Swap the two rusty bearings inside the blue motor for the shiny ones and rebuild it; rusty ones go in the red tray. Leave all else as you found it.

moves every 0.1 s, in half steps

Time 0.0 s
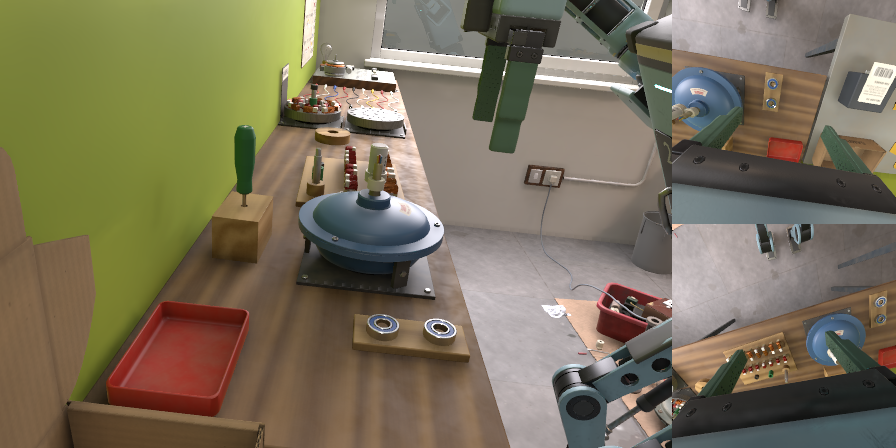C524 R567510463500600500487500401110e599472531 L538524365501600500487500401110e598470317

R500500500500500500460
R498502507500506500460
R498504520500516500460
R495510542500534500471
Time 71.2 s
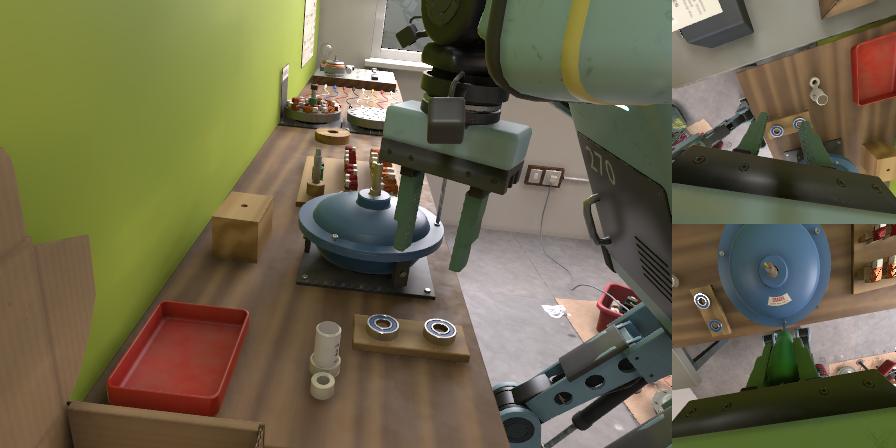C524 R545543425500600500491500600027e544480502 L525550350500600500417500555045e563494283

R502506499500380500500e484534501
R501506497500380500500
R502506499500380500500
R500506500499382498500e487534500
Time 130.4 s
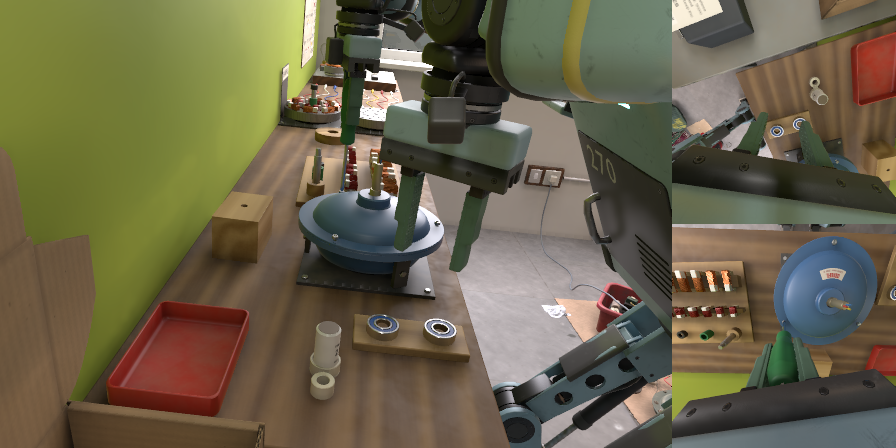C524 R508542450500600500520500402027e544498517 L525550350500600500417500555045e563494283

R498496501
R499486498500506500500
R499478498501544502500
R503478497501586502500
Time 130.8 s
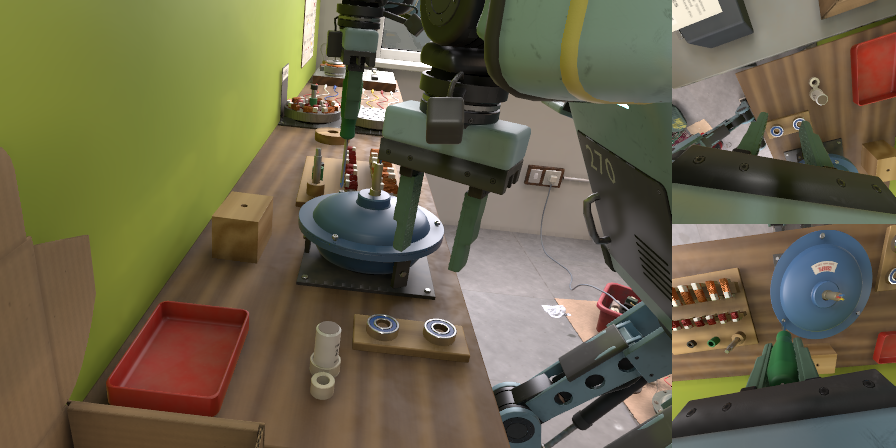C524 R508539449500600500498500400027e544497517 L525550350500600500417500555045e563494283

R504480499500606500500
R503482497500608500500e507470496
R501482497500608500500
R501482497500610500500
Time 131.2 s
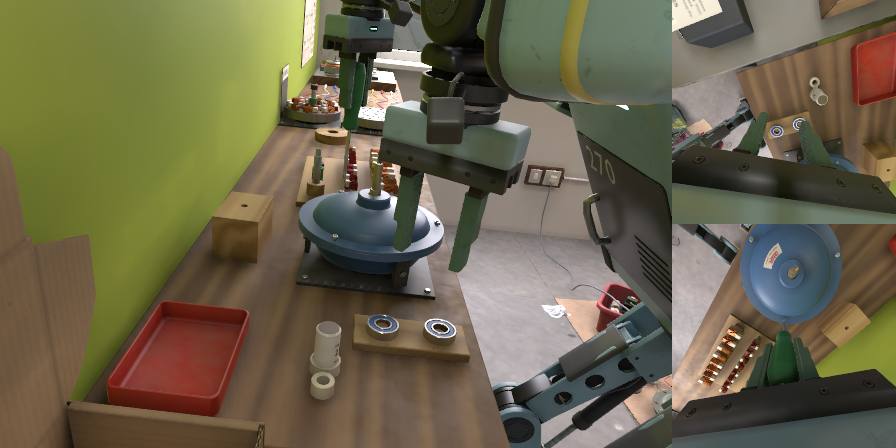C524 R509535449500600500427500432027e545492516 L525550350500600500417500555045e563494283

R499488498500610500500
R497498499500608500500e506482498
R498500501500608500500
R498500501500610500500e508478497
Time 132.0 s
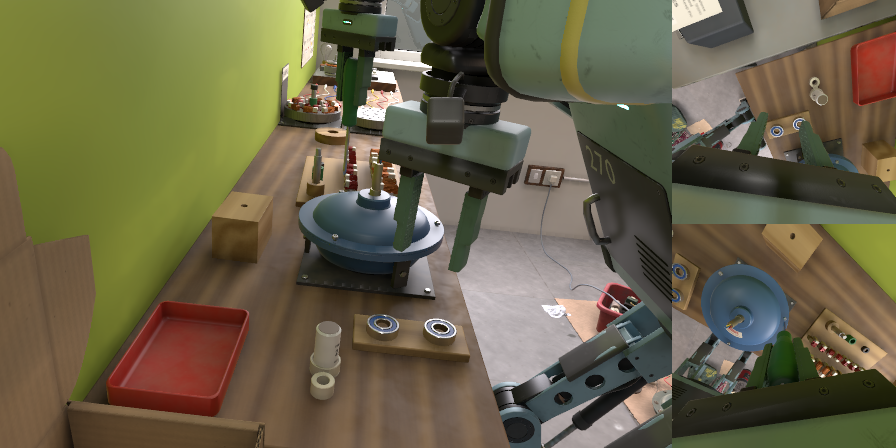C524 R508534449500600500436500577027e548484515 L525550350500600500417500555045e563494283

R499500503500610500500
R499500503500610500500
R499498503500608500500e511474496
R501500504500608500500
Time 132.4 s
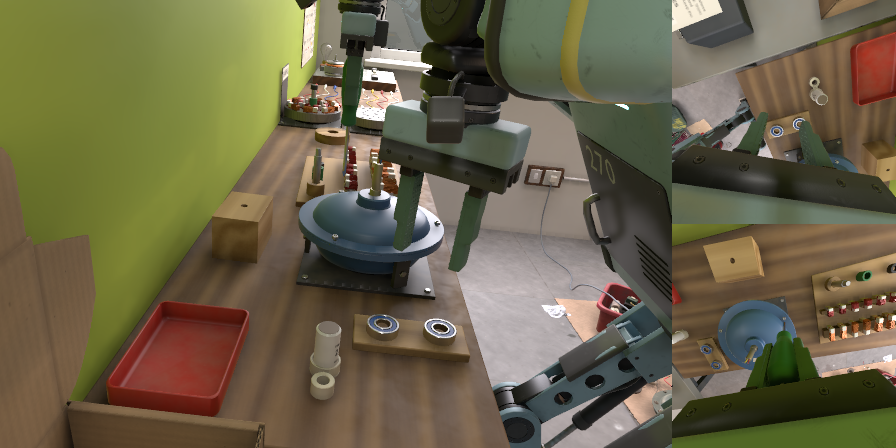C524 R508534450500600500511500599027e550479514 L525550350500600500417500555045e563494283

R501498502500608500500
R503500501500610500500
R501500502500610500500e514472491
R503500501500608500500
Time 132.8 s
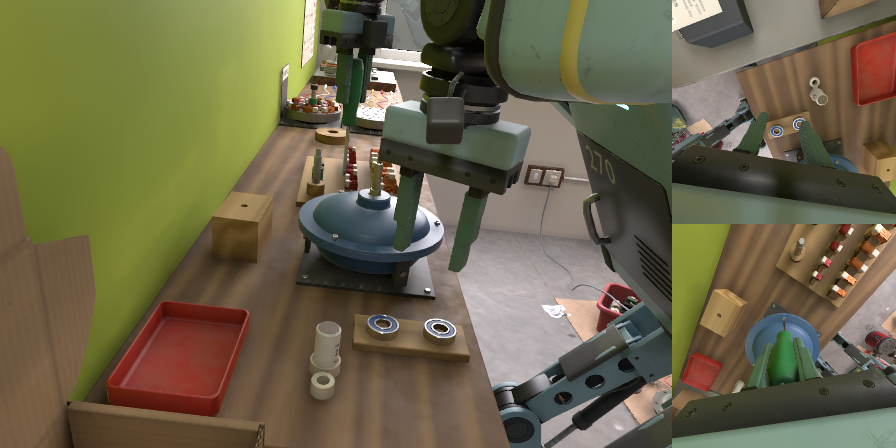C524 R508535450500600500580500560027e552474513 L525550350500600500417500555045e563494283

R503498501500594500500e502496499
R502498499500576500500e491522510
R501502502499552498500
R501502502499530498500
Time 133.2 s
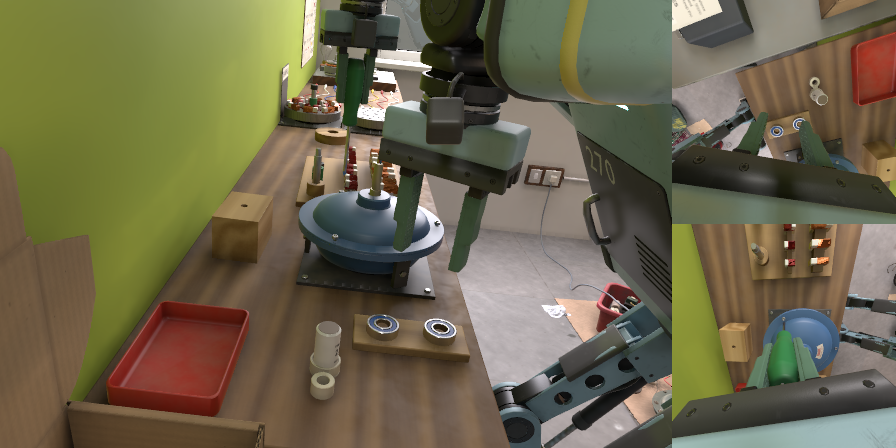C524 R509535450500600500598500517027e552475514 L525550351500600500417500555045e563494283

R500498500500514500500
hold
hold
hold
R499524498500496500500
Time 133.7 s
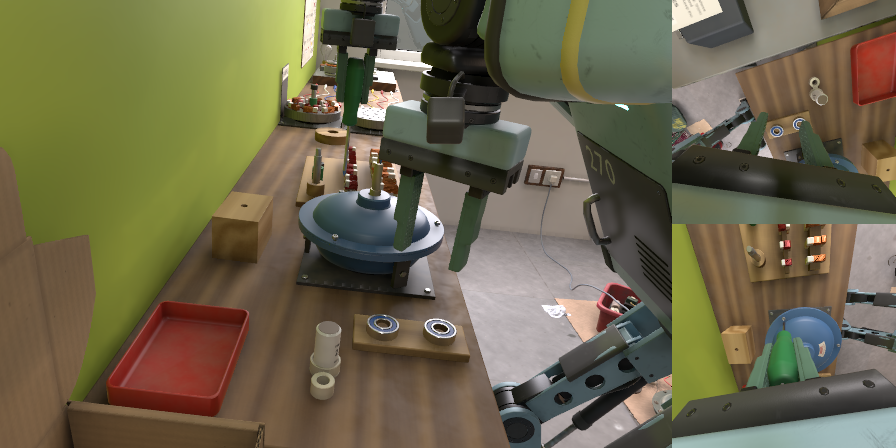C524 R509534450500600500599500511027e552475513 L525550350500600500417500555045e563494283

R497546499500494500500
R497542499
R498522501500498500500
R502512499500494500500
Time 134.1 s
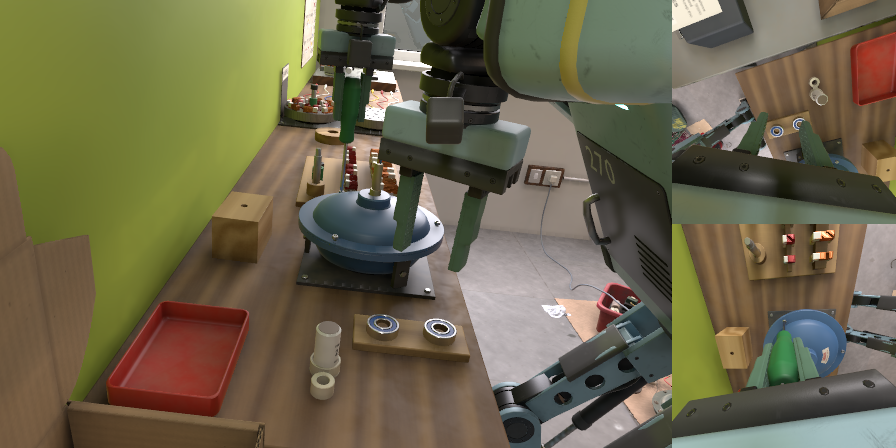C524 R508542450500600500599500514027e550478514 L525550350500600500417500555045e563494283

R500508500500482500500
R499506498500444500500
R497506499500404500500
R497506499498384501500
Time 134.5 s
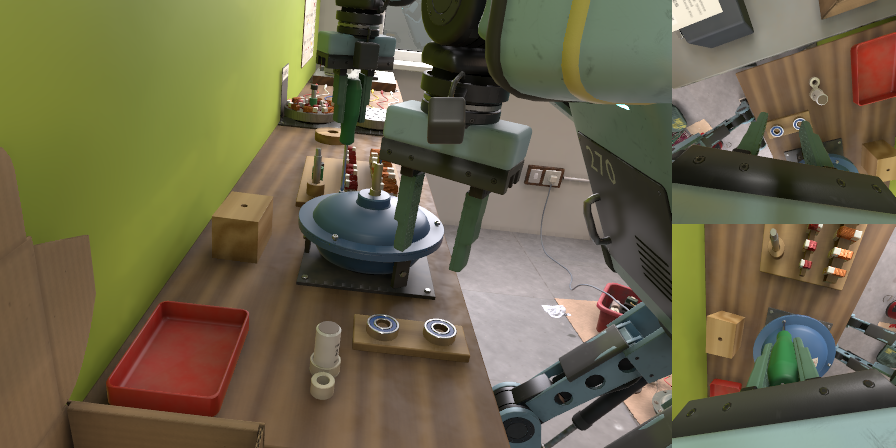C524 R508542450500600501586500551027e549481514 L525550350500600500417500555045e563494283

R497506499498380501500
R499506498498382501500e494522508
R499506498498380501500
R499506498500380500500
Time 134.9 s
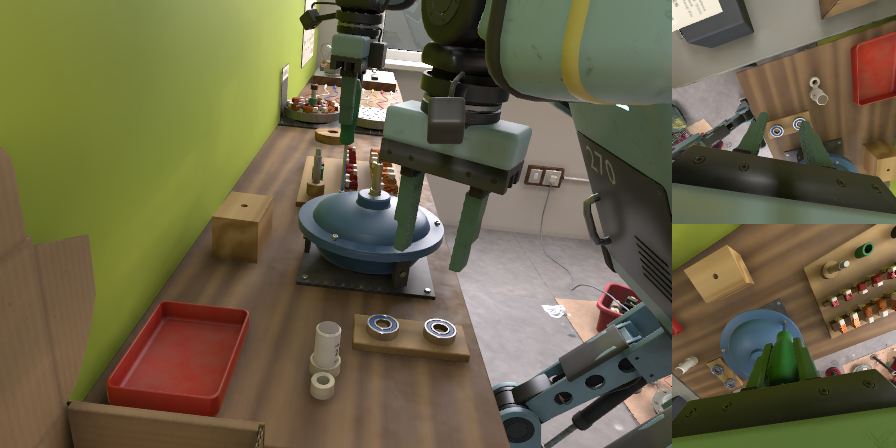C524 R508542449500600501516499599027e548486515 L525550350500600500417500555045e563494283

R499506498499380498500e493522504
R499506498499380498500
R502506499497378499500
R502506499498380501500e496520506
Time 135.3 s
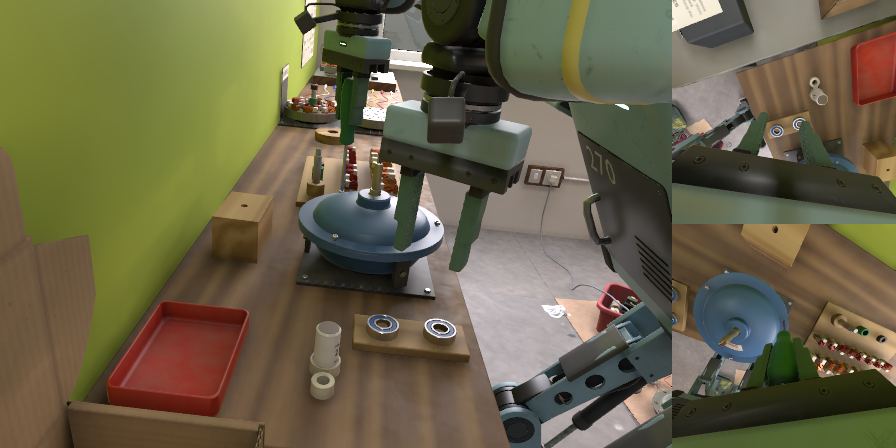C524 R508542449500600501434499575027e546490516 L525550350500600500417500555045e563494283

R502506499498380501500
R500506500499380498500
R500506500499380498500
R501506502500380500500e497516503
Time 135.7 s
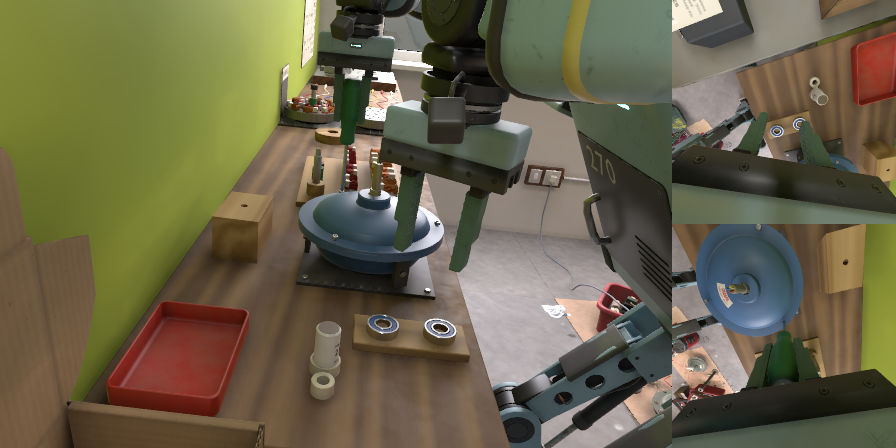C524 R508542449500600501400500497027e545494516 L525550350500600500417500555045e563494283

R501506502498380501500
R501506502500380500500
R500506500500380500500e496516501
R498506501500380500500
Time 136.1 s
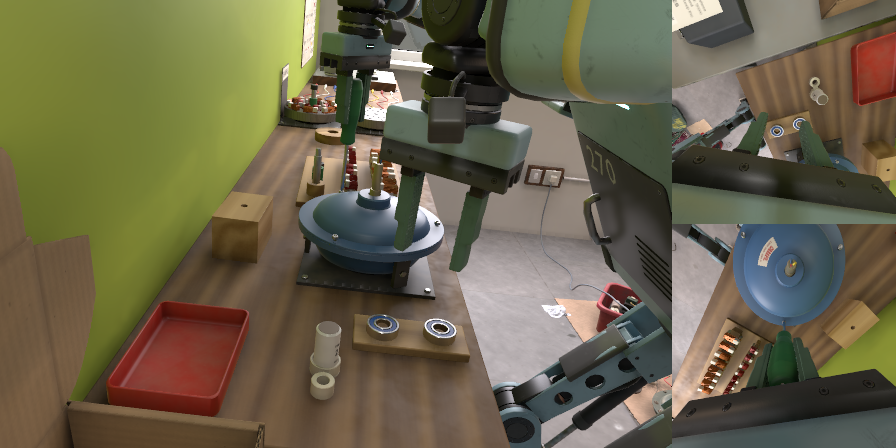C524 R509542449500600500438500421027e544497517 L525550350500600500417500555045e563494283

R498506501500378500500
R498506501500380500500
R498506501498380501500e499512503
R498506501498380501500
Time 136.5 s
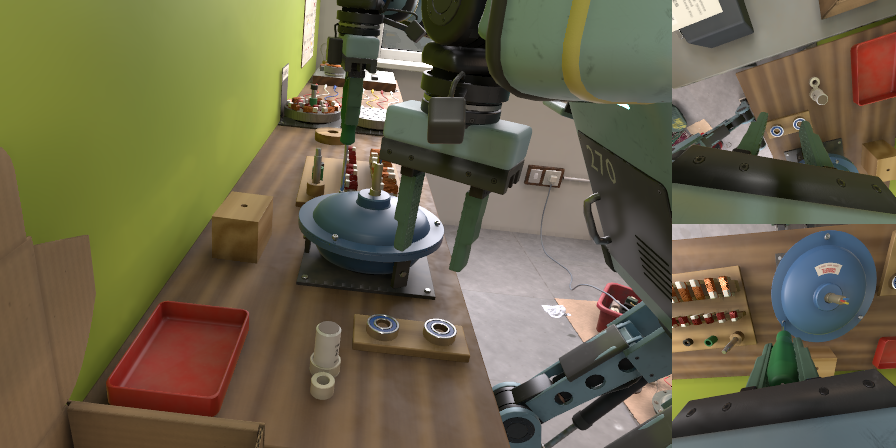C524 R509542449500600501511501401027e543500517 L525550350500600500417500555045e563494283

R498506501498388501500
R497506499498428501500
hold
R499506498498494501500
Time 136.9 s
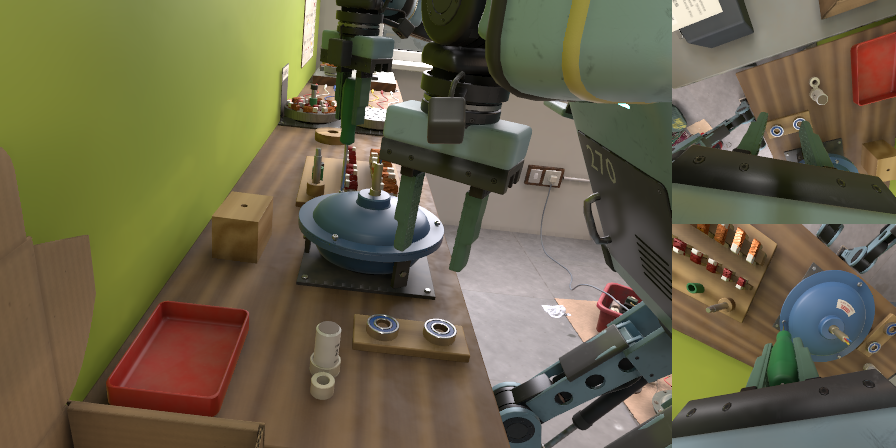C524 R508542450500600501568500427027e543502516 L525550350500600500417500555045e563494283

hold
hold
R497496499
R497486499498502501500
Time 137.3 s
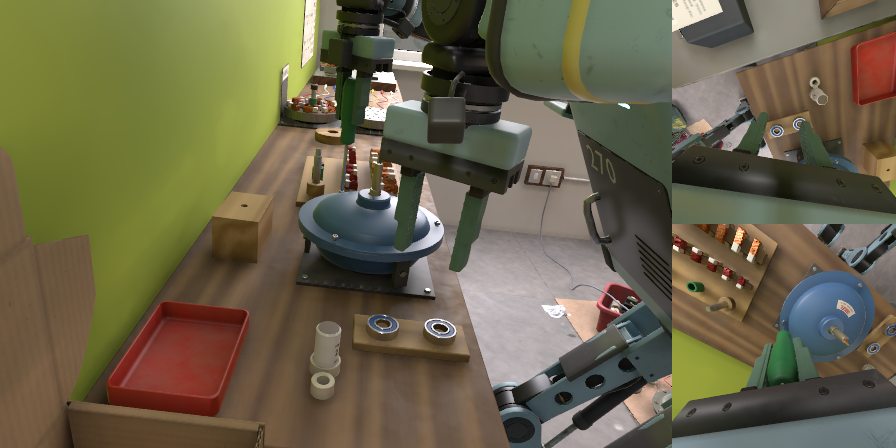C524 R508542450500600501569500428027e543502517 L525550350500600500417500555045e563494283

R497476499498512501500
R495474497501524502500
R487472494500548500500e497478486
R475472489500572500500e494474477
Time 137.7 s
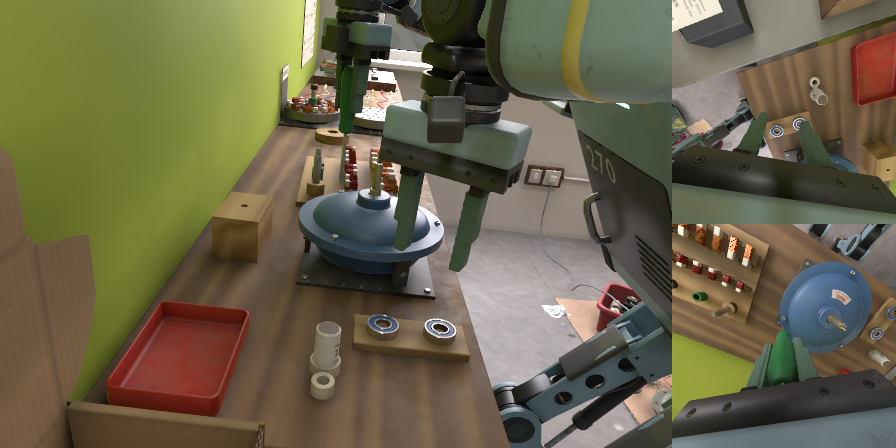C524 R507537449500600500554500416027e543499515 L525550350500600500417500555045e563494283

R463480485500592500500e492474471
R456492481500602500500e488482464
R448496477500610500500e486486458
R445500474500612500500e483488451
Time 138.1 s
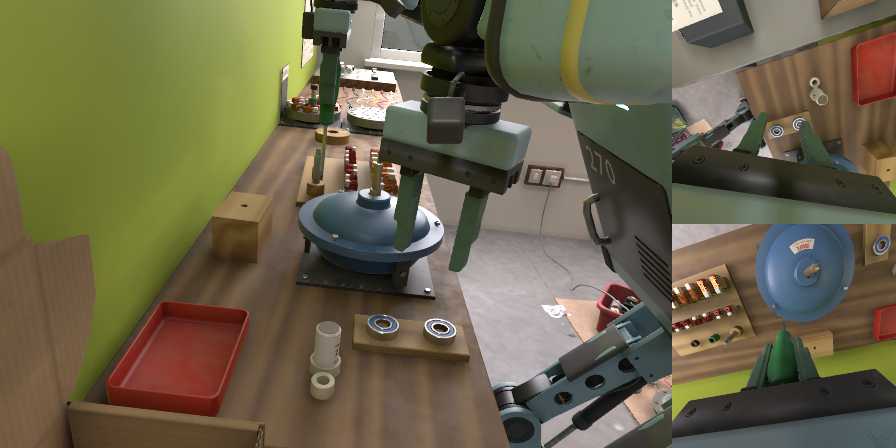C524 R499534446500600500493500400027e540494507 L525550350500600500417500555045e563494283

R439500468501612502500e481486439
R432500462501612502500
R428500455501610502500
R425500452501608502500
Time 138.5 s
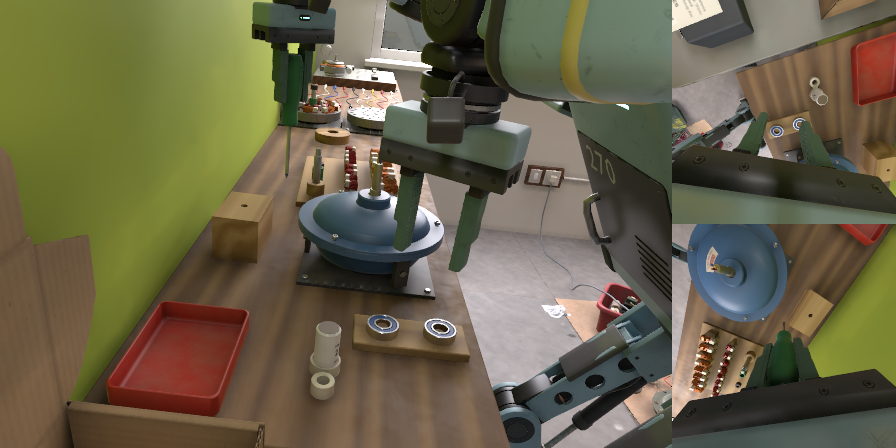C524 R483534437500600500416500446027e536492492 L525550350500600500417500555045e563494283

R432502455501598502500
R443504462501582502500
R462506475501554502500
R478508486501530502500
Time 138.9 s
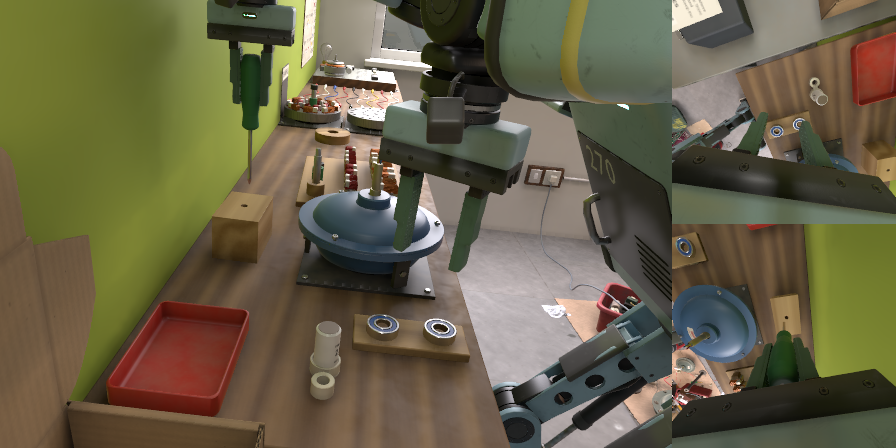C524 R472534429500600500400500500027e534494471 L525550350500600500417500555045e563494283

R491506497
R497504499500504500500
R500502500
hold
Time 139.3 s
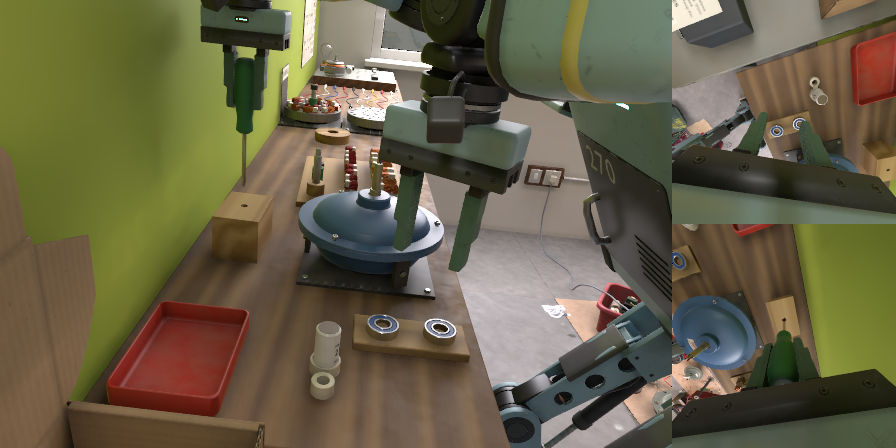C524 R470536428500600501400500510027e534495469 L525550351500600500417500555045e563494283

hold
R501504502
R501508504
R501514504498500501500
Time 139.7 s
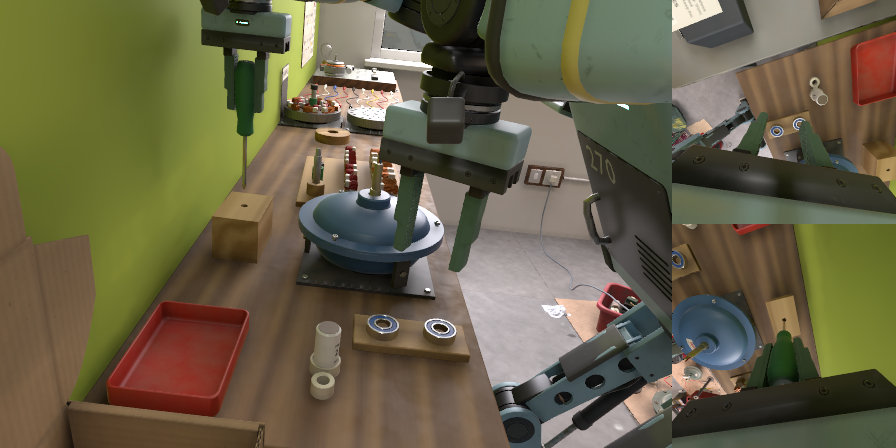C524 R470537429500600501400500509027e534495470 L525550350500600500417500555045e563494283

R501520504
R501526504
R501534504
R501544502
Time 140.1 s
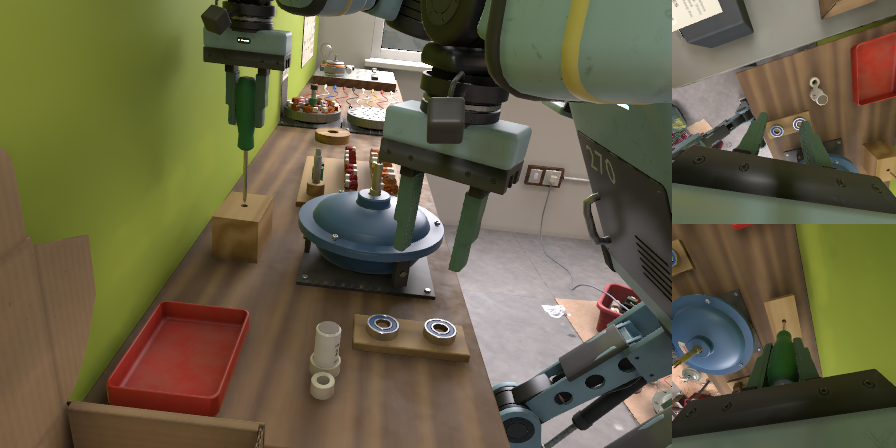C524 R470542430500600500400500509027e533498474 L525550350500600500417500555045e563494283

R500552500
R501556502498500501500
R500556500
R500548500
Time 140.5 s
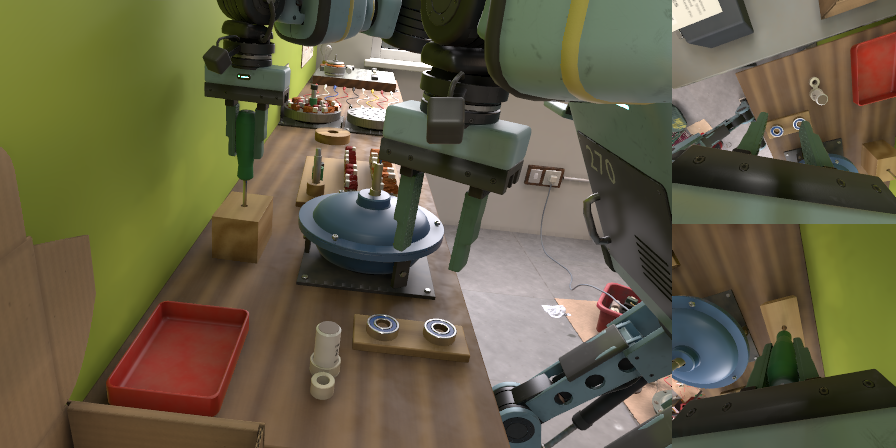C524 R470555430499600499400499509027e532503477 L525550351500600500417500555045e563494283

R500534500
R500520500
R500508500
R500502500
